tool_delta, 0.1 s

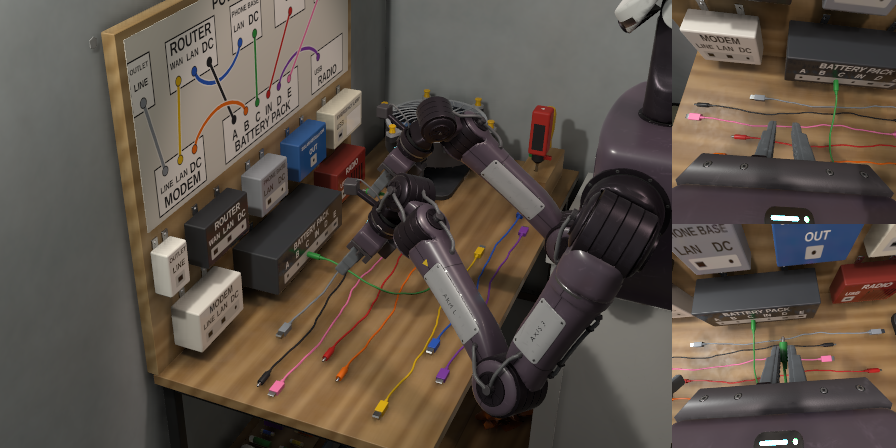R 72 897 1672, -52 82 23, 42 0 91, 10. L 12 942 1470, -52 81 25, 42 -1 91, 21. Base. Camera 1085, 0 50 86, 100 1 0

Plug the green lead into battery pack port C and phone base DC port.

R508468499501500500490 L495451495501499499500 B500500500
